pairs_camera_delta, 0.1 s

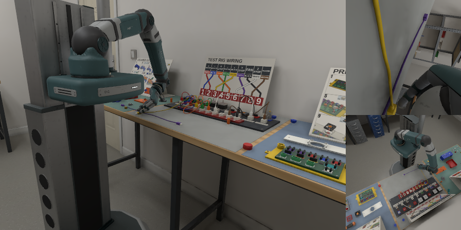R -166 -24 1083, -77 61 -15, 38 26 -89, 13, tips 15 27 124, 15 67 125, 6 43 74. Base. Camera 297, 3 -96 -27

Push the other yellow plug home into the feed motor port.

position x=+0 y=+10 z=+3 rotation rx=+0.3 ry=+0.3 rz=+0.0 grip=+1 thumb thumb_x=+0 thumb_y=+0 thumb_z=+0 index index_x=+0 index_y=+0 index_z=+0 middle middle_x=+0 middle_y=+0 middle_z=+0 | base forward=+0 left=+0 turn_left=+0.0
